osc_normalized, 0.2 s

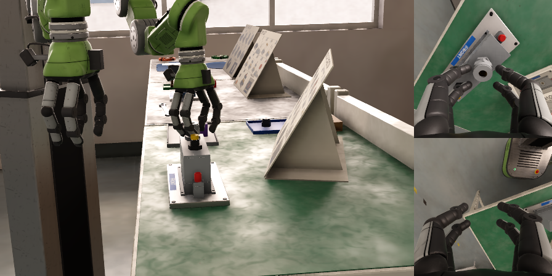R 316 -471 207, 0 1 -100, -11 99 1, 52, tips 18 -34 147, 18 34 146, -18 34 147, -18 -33 146. L 362 -79 127, 6 -2 -100, 37 93 0, 42, tips 19 29 147, 18 -29 147, -18 -29 146, -18 29 147. Base. Camera 843 -1200 412, -37 90 -24, 93 37 -3

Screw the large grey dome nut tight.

[0.000, 0.000, 0.000, 0.000, 0.000, 0.000, 0.18, 0.000, 0.000, 0.000, 0.000, 0.000, 0.000, 0.000, 0.000, 0.000, 0.000, 0.000, 0.000, 0.005, 0.042, 0.000, -0.003, -0.005, 0.660, 0.32, 0.000, 0.000, 0.000, 0.000, 0.000, 0.000, 0.000, 0.000, 0.000, 0.000, 0.000, 0.000, 0.000, 0.000, 0.000]
